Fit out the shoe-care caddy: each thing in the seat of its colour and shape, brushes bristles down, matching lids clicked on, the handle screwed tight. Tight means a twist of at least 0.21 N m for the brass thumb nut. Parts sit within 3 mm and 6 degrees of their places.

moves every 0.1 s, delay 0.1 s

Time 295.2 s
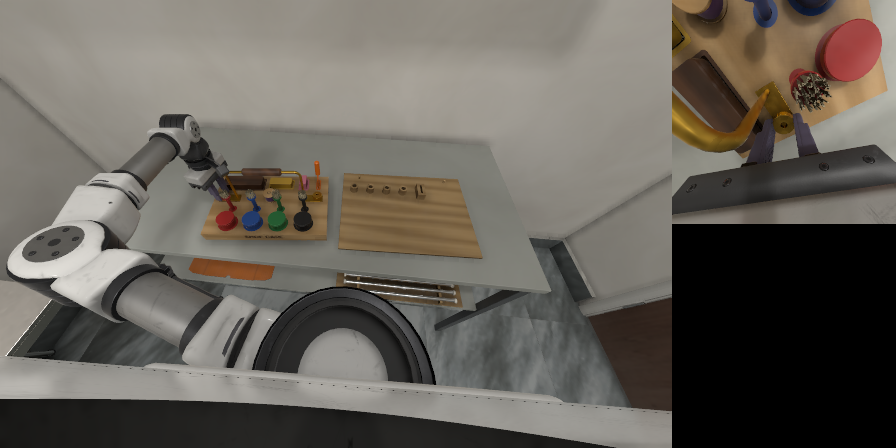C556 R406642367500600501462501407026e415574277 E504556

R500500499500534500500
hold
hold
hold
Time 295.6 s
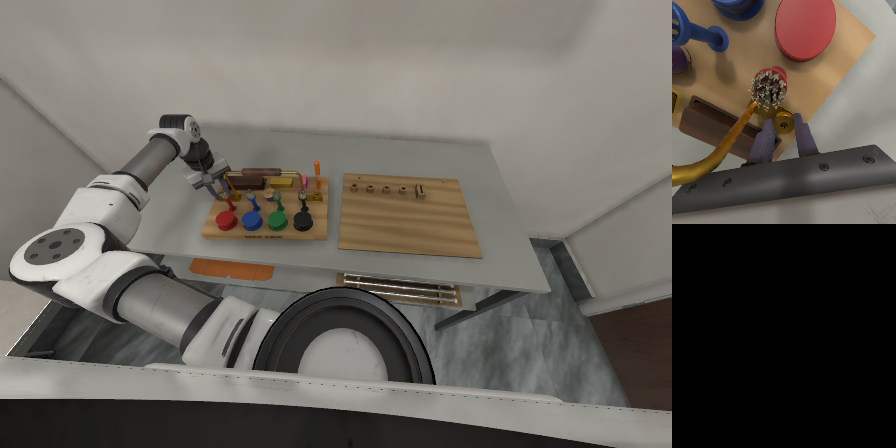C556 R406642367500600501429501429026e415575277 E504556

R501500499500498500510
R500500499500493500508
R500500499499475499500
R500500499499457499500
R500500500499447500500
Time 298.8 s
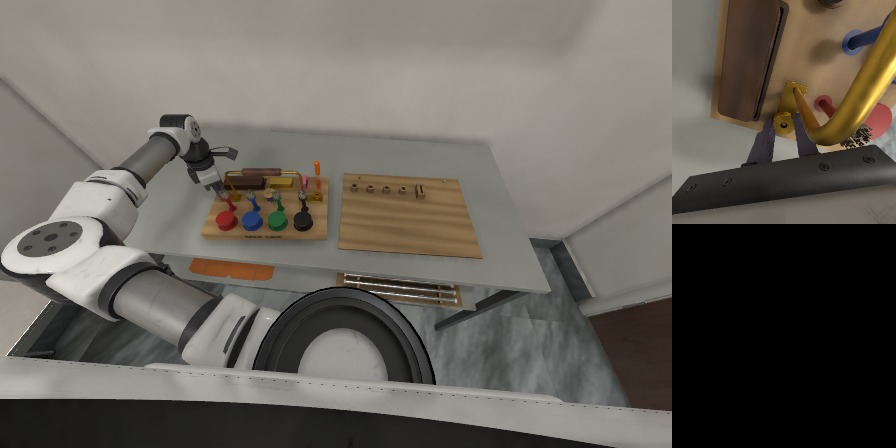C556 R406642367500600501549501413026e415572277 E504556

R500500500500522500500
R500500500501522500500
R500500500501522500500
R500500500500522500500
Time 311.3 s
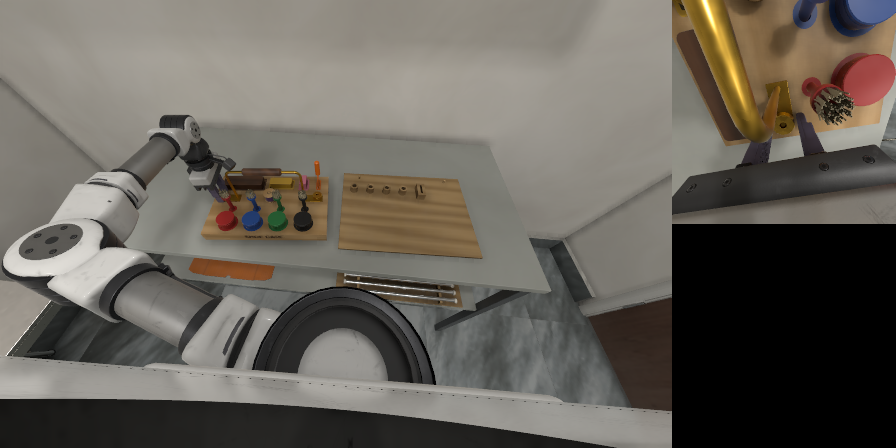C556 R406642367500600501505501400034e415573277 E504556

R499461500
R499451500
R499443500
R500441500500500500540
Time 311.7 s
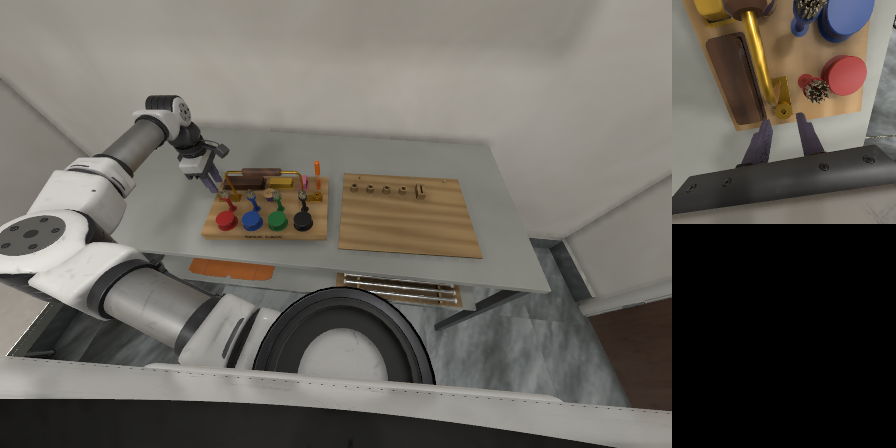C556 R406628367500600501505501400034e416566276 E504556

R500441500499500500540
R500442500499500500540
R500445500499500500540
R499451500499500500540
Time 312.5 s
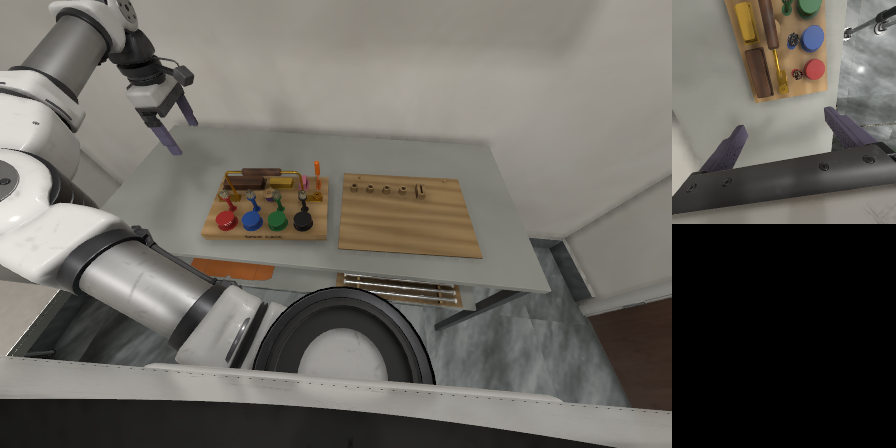C556 R406588367500600500505500400110e422548279 E504556

R499500500
hold
R500500500
hold
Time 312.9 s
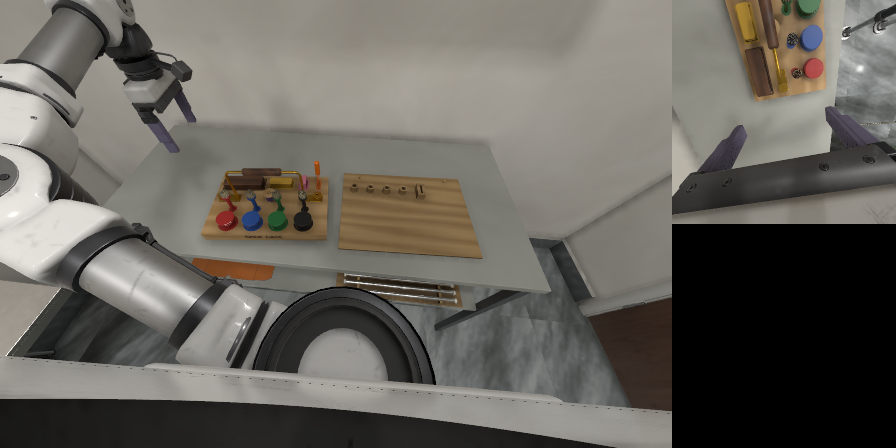C556 R406587367500600500505500400110e423547280 E504556

hold
hold
hold
hold
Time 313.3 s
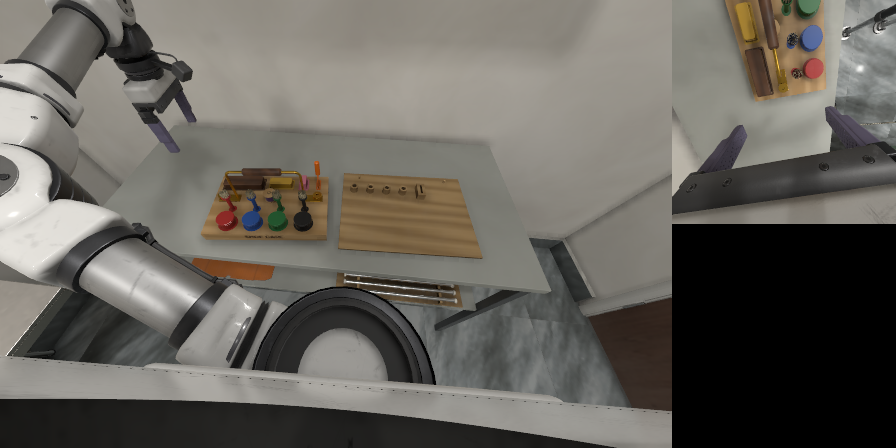C556 R406587367500600500505500400110e423547280 E504556

hold
hold
hold
hold
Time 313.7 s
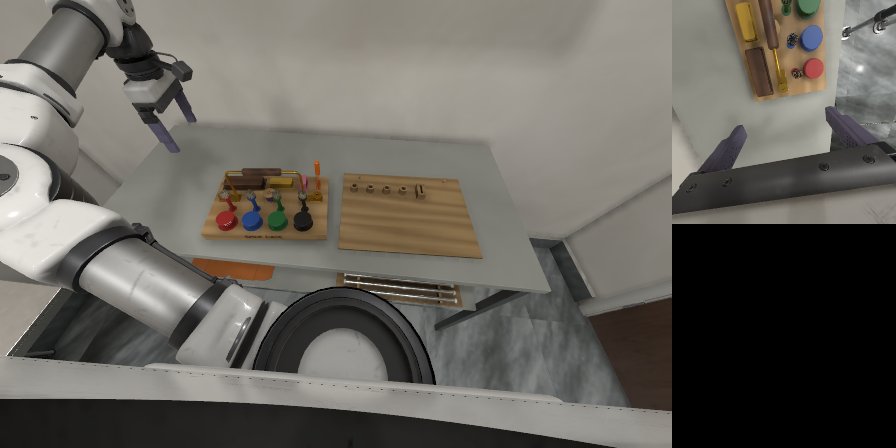C556 R406587367500600500505500400110e423547280 E504556

done
